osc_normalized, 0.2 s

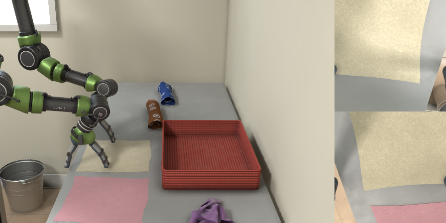R 380 -112 821, 5 0 -100, 100 -1 5, 126, tips 0 -75 146, 12 74 147, -12 74 147. L 380 104 821, 5 0 -100, -100 1 -5, 126, tips 0 75 146, 12 -74 147, -12 -74 147. Base. Camera 677 -1503 1587, 0 93 -37, 100 0 0

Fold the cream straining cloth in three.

[-0.004, 0.001, 0.081, 0.000, 0.000, 0.000, -1.00, 0.000, 0.000, 0.000, 0.000, 0.000, 0.000, 0.000, 0.000, 0.000, 0.002, 0.001, 0.081, 0.000, 0.000, 0.000, -1.00, 0.000, 0.000, 0.000, 0.000, 0.000, 0.000, 0.000, 0.000, 0.000, 0.000, 0.000, 0.000]
